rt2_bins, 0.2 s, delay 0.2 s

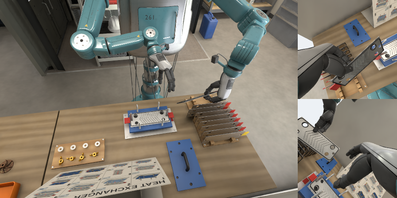R 435 -21 237, 44 3 -90, 87 24 43, 88, tips 15 -5 124, 24 98 125, 6 99 125. L 494 160 210, -46 -30 -84, -86 -6 50, 0, tips 15 -42 123, 23 -57 125, 6 -54 125. Base. Camera 885 -176 733, -61 11 -79, 16 99 2

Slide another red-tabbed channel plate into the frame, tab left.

0 142 153 129 128 103 141 23 128 128 128 128 128 128 128 128 128 135 118 131 122 141 130 255 128 128 128 128 128 128 128 128 128 128 128 128
